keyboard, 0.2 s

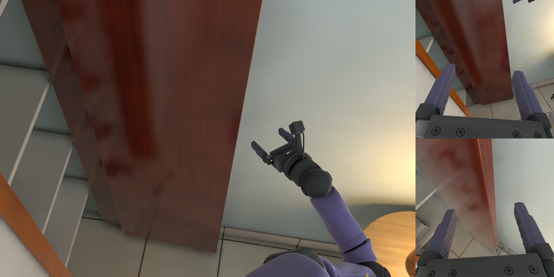R 192 1008 609, -46 35 81, 87 0 50, 68. L -157 929 56, 27 7 96, 89 36 -27, 68. Camera 1123, 4 86 52, 100 -4 0

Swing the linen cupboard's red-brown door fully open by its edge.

esc
